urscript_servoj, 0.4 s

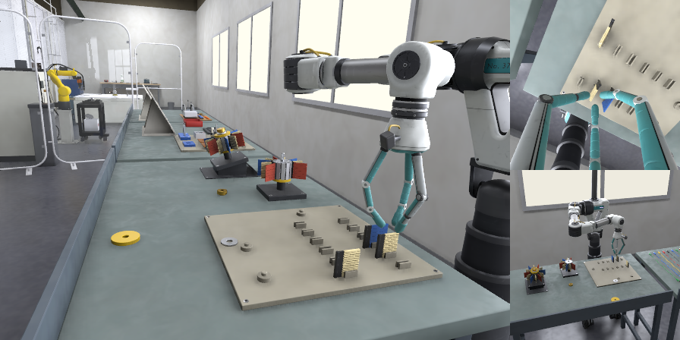R joints 88 23 -89 130 86 -93 -158, 393 40 920, 0 0 -100, -9 -100 0, 23, tips 0 -18 199, 15 9 200, -15 9 199. Torso joints 342. Base. Camera 884 510 1179, -38 -89 -25, -92 38 4
servoj([1.5312, 0.4061, -1.5534, 2.2767, 1.4972, -1.6174, -2.7542])
rq_move(222)
set_thumb([0.000, -0.018, 0.199])
set_index([0.015, 0.009, 0.200])
set_middle([-0.015, 0.009, 0.199])
set_torso([0.342])
set_base([0.000, 0.000, 0.0000])

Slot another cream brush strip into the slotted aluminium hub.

servoj([1.5029, 0.4040, -1.5829, 2.2754, 1.4511, -1.6019, -2.7444])
rq_move(235)
set_thumb([0.000, -0.014, 0.199])
set_index([0.010, 0.006, 0.200])
set_middle([-0.011, 0.007, 0.199])
set_base([0.000, 0.000, 0.0003])
